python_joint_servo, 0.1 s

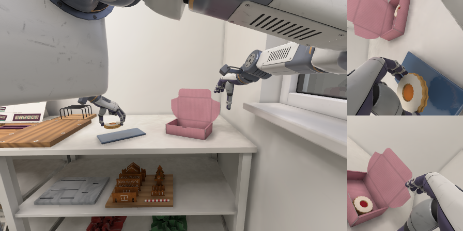R joints 61 55 -71 98 95 -24 -23, 616 -147 207, 30 36 -88, 56 68 47, 96, tips 15 -12 123, 21 106 124, 4 106 125, -13 107 122, -28 104 102. L joints 25 86 -65 134 16 -39 38, 383 312 78, 19 24 -95, -79 61 0, 73, tips 15 -3 124, 24 -90 126, 6 -90 125, -10 -41 59, -22 -41 52. Torso joints 797. Base. Camera -64 -407 305, 77 59 -24, 60 -80 -1
right.servo_j([1.066, 0.959, -1.237, 1.715, 1.649, -0.424, -0.409])
right.gripper.move(0.096)
right.move_thumb(0.015, -0.012, 0.123)
right.move_index(0.021, 0.106, 0.124)
right.move_middle(0.004, 0.106, 0.125)
right.move_ring(-0.013, 0.107, 0.122)
right.move_little(-0.028, 0.104, 0.102)
left.servo_j([0.429, 1.502, -1.139, 2.341, 0.279, -0.678, 0.656])
left.gripper.move(0.073)
left.move_thumb(0.015, -0.003, 0.124)
left.move_index(0.024, -0.090, 0.126)
left.move_middle(0.006, -0.090, 0.125)
left.move_ring(-0.010, -0.041, 0.059)
left.move_little(-0.022, -0.041, 0.052)
torso.move(0.797)
base.move(0.000, 0.000, 0.000)

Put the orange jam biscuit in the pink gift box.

right.servo_j([1.066, 0.956, -1.236, 1.710, 1.652, -0.426, -0.413])
left.servo_j([0.538, 1.356, -1.104, 2.311, 0.438, -0.829, 0.527])
left.gripper.move(0.058)
left.move_thumb(0.015, -0.011, 0.124)
left.move_index(0.023, -0.085, 0.125)
left.move_middle(0.006, -0.087, 0.125)
left.move_ring(-0.010, -0.042, 0.058)
left.move_little(-0.021, -0.040, 0.052)
